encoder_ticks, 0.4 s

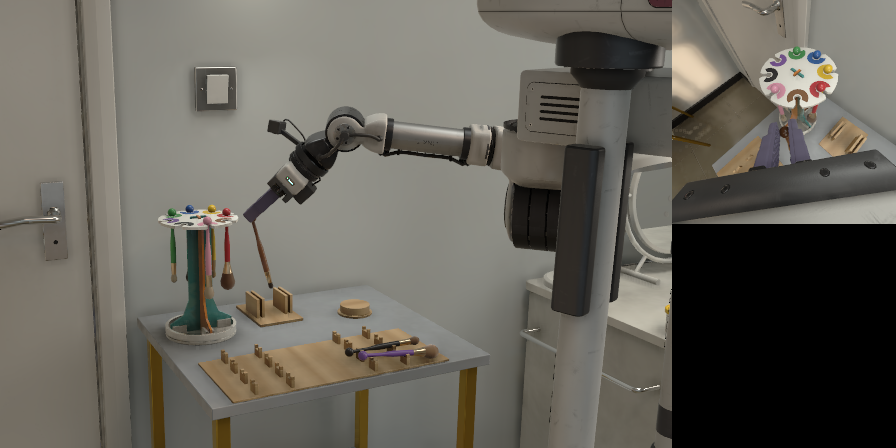R joints 69 91 -83 110 -96 50 7, 834 -31 1047, 62 38 -68, 57 -82 6, 13. Torso joints 670. Camera -276 965 1377, 66 -72 -23, -74 -68 1
2834,3081,1101,3295,959,2614,2133,13,670

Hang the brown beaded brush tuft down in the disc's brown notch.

2845,2991,1092,3281,849,2487,2190,0,670
